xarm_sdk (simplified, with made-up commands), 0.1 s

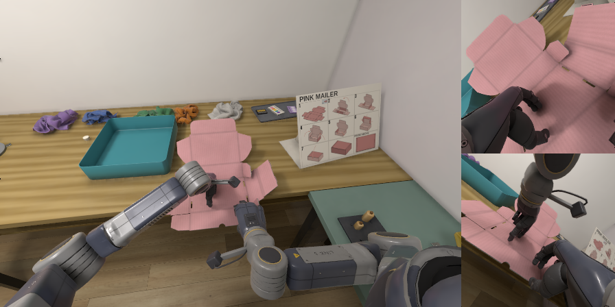R 386 -98 48, 37 -2 -93, 93 -4 37, 24, tips 15 27 124, 24 66 126, 6 66 125, -10 40 66, -22 39 60. L 504 -16 20, -11 1 -99, -97 22 11, 43, tips 15 -17 124, 23 -75 125, 6 -76 125, -10 -40 66, -21 -39 59. Base. Head -10 43. Camera 113 -16 603, 71 -13 -69, -18 -98 0
right.set_servo_cartesian([385.6, -98.0, 47.6, 158.6, 0.0, 87.3])
right.set_gripper_position(216)
right.move_thumb(14.5, 26.9, 124.4)
right.move_index(23.8, 66.3, 125.6)
right.move_middle(6.2, 66.3, 125.0)
right.move_ring(-9.7, 40.1, 66.2)
right.move_little(-21.6, 39.3, 59.8)
left.set_servo_cartesian([503.9, -15.7, 20.2, 173.7, -0.9, -102.6])
left.set_gripper_position(385)
left.move_thumb(15.1, -17.2, 124.0)
left.move_index(23.2, -75.4, 125.2)
left.move_middle(6.5, -75.9, 125.1)
left.move_ring(-9.7, -40.4, 65.9)
left.move_little(-21.1, -39.4, 59.3)
base.move(0.0, 0.0, 0.0)
head.move(-10.4, 43.4)

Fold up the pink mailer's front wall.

right.set_servo_cartesian([390.7, -81.8, 24.2, 150.1, 0.0, 85.8])
right.move_thumb(14.6, 26.8, 124.4)
right.move_index(24.1, 66.0, 125.5)
right.move_middle(6.2, 66.5, 125.1)
right.move_little(-21.4, 39.4, 59.8)
left.set_servo_cartesian([500.8, -13.4, 9.7, 172.1, -0.9, -102.6])
left.move_thumb(15.0, -17.1, 124.1)
left.move_index(23.0, -74.9, 125.0)
left.move_middle(6.5, -76.4, 126.4)
left.move_ring(-9.8, -40.4, 66.1)
left.move_little(-20.9, -39.4, 59.3)
base.move(-0.1, 0.1, 0.0)
head.move(-10.5, 43.4)
